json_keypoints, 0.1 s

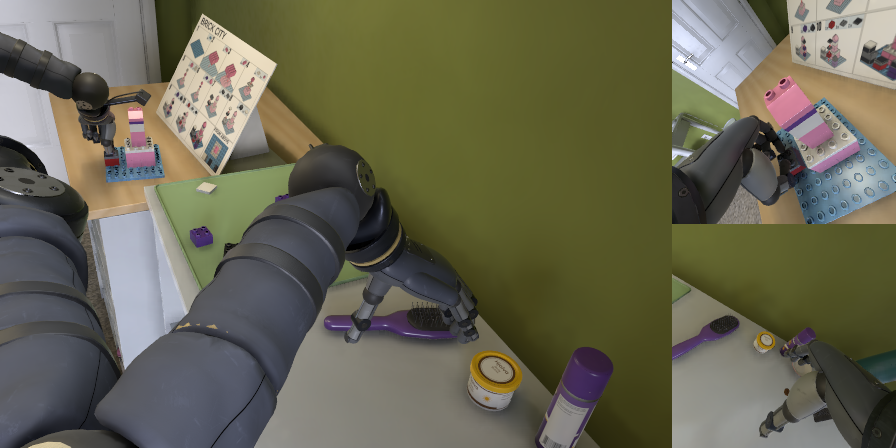R 370 -449 1051, 0 0 -100, 88 -48 0, 96, tips 15 -12 123, 21 106 124, 4 106 125, -13 107 122, -28 104 102. L 477 498 831, 1 0 -100, -44 -90 0, 3, tips 18 -33 105, 18 -60 107, 6 -43 74, -10 -40 66, -21 -39 59. Base. Camera -37 -701 1492, 62 56 -56, 71 -70 9
{"right": {"points": [369.7, -449.8, 1170.7, 319.1, -421.8, 1050.6, 421.1, -477.0, 1050.8], "thumb": [15.0, -12.0, 123.1], "index": [21.1, 105.7, 124.2], "middle": [4.0, 106.3, 125.3], "ring": [-12.5, 106.7, 121.6], "little": [-28.1, 104.4, 102.2]}, "left": {"points": [476.1, 497.9, 950.5, 471.6, 487.1, 830.5, 481.9, 508.2, 830.5], "thumb": [17.5, -33.4, 105.4], "index": [18.2, -60.4, 107.4], "middle": [6.4, -43.3, 74.5], "ring": [-9.6, -40.3, 65.7], "little": [-21.3, -39.4, 59.1]}, "base": [0.0, 0.0, 0.000]}

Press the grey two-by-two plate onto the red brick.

{"right": {"points": [369.6, -450.1, 1170.5, 319.0, -422.1, 1050.5, 421.0, -477.3, 1050.6]}, "left": {"points": [475.6, 497.5, 975.3, 471.3, 486.9, 855.3, 481.5, 507.8, 855.3], "thumb": [17.5, -33.5, 106.1], "index": [18.5, -60.5, 107.7], "middle": [6.3, -43.5, 74.3], "ring": [-9.7, -40.4, 66.2], "little": [-21.1, -39.5, 59.2]}}
